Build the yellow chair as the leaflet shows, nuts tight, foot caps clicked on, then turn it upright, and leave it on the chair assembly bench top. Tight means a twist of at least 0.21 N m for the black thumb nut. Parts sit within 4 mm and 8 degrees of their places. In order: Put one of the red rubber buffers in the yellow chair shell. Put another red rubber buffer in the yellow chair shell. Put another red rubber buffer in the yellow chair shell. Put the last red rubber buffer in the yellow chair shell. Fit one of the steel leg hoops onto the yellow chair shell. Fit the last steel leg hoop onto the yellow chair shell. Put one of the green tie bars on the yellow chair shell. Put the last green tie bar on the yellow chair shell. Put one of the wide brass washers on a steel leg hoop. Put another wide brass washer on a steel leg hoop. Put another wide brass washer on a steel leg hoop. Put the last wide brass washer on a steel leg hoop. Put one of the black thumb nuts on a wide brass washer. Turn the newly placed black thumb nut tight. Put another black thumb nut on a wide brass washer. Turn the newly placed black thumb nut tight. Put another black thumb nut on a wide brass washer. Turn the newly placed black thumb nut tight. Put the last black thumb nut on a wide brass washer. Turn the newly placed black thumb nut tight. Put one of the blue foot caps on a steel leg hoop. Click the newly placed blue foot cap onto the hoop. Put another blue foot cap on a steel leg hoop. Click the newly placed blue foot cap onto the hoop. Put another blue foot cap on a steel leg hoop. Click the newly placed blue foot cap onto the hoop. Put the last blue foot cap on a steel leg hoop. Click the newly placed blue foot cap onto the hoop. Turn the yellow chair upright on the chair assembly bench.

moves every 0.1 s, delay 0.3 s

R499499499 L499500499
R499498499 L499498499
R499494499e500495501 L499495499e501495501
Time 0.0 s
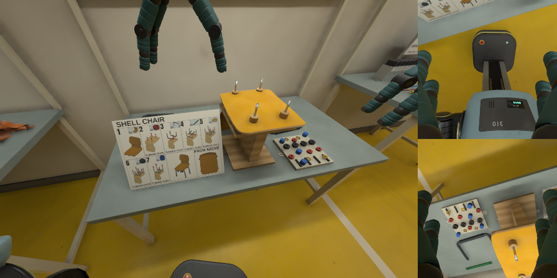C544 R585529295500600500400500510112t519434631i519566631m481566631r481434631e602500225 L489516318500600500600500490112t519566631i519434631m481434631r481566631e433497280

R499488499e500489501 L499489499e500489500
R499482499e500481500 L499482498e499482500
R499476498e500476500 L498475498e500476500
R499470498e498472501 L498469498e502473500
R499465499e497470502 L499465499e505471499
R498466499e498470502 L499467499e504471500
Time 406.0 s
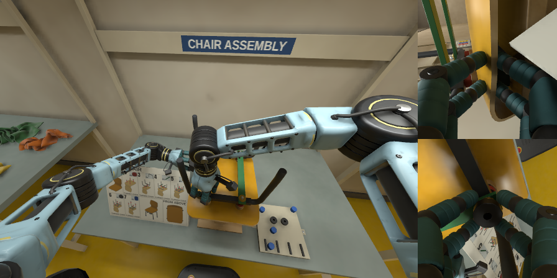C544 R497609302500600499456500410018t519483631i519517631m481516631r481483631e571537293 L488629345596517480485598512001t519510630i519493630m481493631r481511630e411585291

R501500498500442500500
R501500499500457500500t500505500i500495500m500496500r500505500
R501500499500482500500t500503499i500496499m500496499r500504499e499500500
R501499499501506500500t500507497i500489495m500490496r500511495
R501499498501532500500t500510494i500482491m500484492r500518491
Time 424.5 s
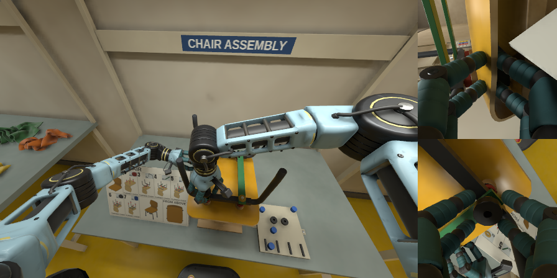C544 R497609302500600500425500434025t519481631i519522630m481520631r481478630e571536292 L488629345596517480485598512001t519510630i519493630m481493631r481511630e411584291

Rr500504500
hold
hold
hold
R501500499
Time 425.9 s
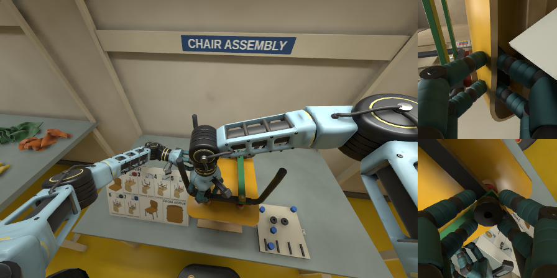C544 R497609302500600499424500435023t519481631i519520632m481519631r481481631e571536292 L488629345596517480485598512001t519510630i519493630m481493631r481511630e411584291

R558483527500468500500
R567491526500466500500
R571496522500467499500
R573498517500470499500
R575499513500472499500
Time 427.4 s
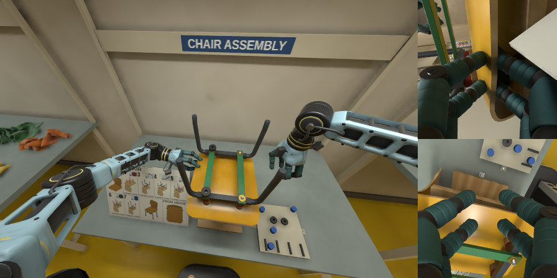C544 R564604317499600500521500402023t519481631i519520632m481519631r481481631e617543261 L487629345596517480485598512001t519510630i519493630m481493631r481511630e411584291

R530566479501459499500
R529567479501459499500 Lt499474484m500534476
R529567479501459500500e503515490
R529567479501459500500e501513495
R526567480501461500500
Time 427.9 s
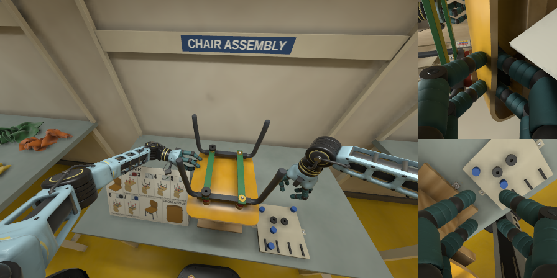C544 R579629310499600499570500428023t519481631i519519632m481519631r481481631e622552251 L487629345596517480485598512001t519510630i519493630m481493631r481511630e411584291

R523568482501463499500
R517569486501468499500
R512567490501473500500
R507558494501480500500
R503545497501486500500e488523517
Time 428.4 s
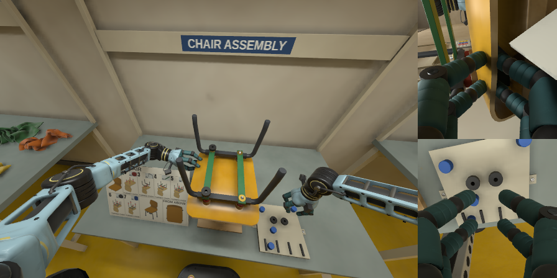C544 R588653304499600499595500470023t519481631i519520632m481519631r481481631e623558248 L487629345596517480485598512001t518510630i519493630m481493631r481511630e411584291

R501528498e492517509
hold
hold
hold
hold
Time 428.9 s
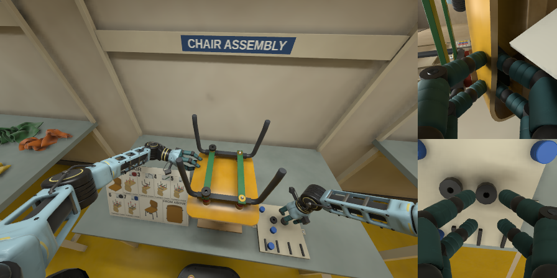C544 R592677301500600499600500503023t519481631i519520632m481519631r481481631e619566255 L487629345596517480485598512001t518510630i519493630m481493631r481511630e411584291

hold
hold
R499499499
hold
R499499500
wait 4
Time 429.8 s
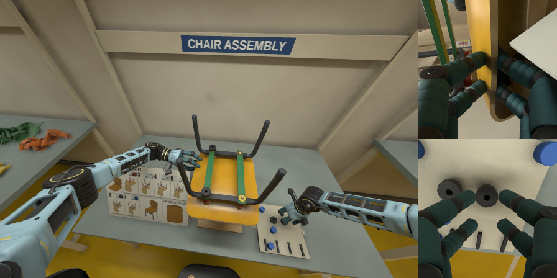C544 R592679301500600500600500503023t519481631i519520632m481519631r481481631e618567255 L487629345596517480485598512001t518510630i519493630m481493631r481511630e411585291

R499508499
R499516499
R500521498
R500522498
R500520499
R500518499
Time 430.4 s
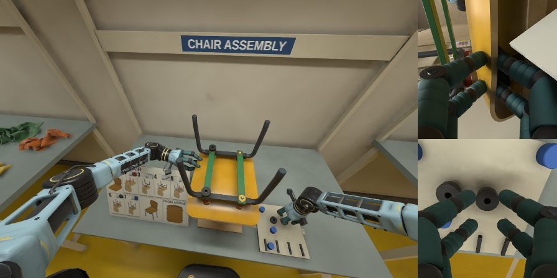C544 R592681301500600500600500503023t519481631i519520632m481519631r481481631e618568256 L487629345596517480485598512001t518510630i519493630m481493631r481511630e411585291

R500512499
hold
hold
Rt500504501i500494500m500496501r500505500
hold
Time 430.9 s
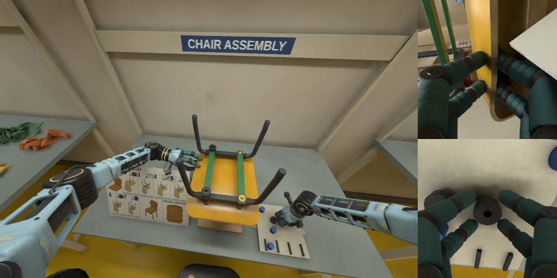C544 R592689301500600500600500503023t519481631i519520632m481519631r481481631e615573259 L487629345596517480485598512001t518510630i519493630m481493631r481511630e411585291

Rt500505500i500494500m500495500r500505500
Rt500506500i500494500m500494500r500505500
Rt500506500i500494500m500494500r500505500
Rt500506500i500494500m500494500r500505500
Rt500502499i500497499m500497499r500502499
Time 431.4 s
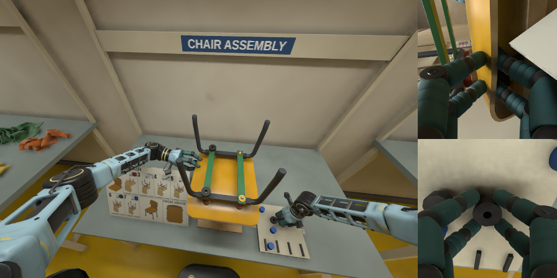C544 R592689301500600500600500503013t519485631i519514632m481516632r481485631e614573259 L487629345596517480485598512001t518510630i519493630m481493631r481511630e411585291

Rt499506497i500490495m500490495r500509496
Rt499510494i500483491m500483491r500516492
Rt500513493i500480489m500480489r500520490
Rt500511495i500483491m500481491r500519491
hold
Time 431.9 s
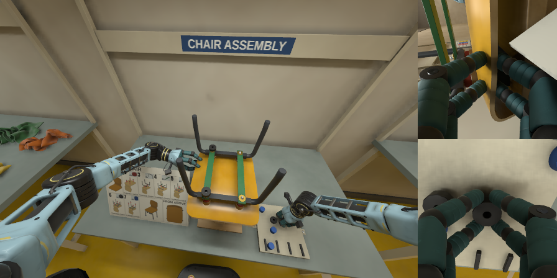C544 R592689301500600500600500503003t519490631i519509631m481511631r481489631e614573259 L487629345596517480485598512001t518510630i519493630m481493631r481511630e411585291

Rm500488494r500516492
hold
hold
R500490499
R500479499
R499465500500498500500
